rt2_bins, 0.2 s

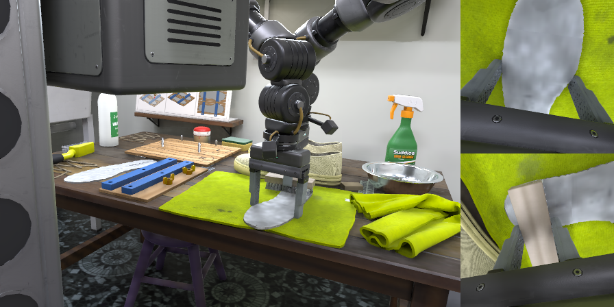R 518 -24 37, 0 0 -100, -97 -26 0, 36. L 393 -66 16, 0 0 -100, -10 100 0, 88. Base. Camera -210 -432 291, 75 61 -24, 64 -77 4

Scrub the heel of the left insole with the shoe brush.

0 133 97 128 128 128 128 255 128 128 128 128 128 128 73 128 128 128
